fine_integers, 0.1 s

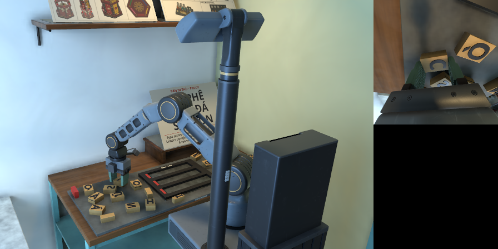R 533 243 39, 0 -1 -100, -87 -49 0, 49. Base. Camera -711 695 790, 79 -50 -35, -52 -85 4
53252,24349,3894,27030,-15888,104,4904,0,0,0

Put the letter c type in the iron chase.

53252,24360,4284,27032,-15887,108,4000,23,0,-1
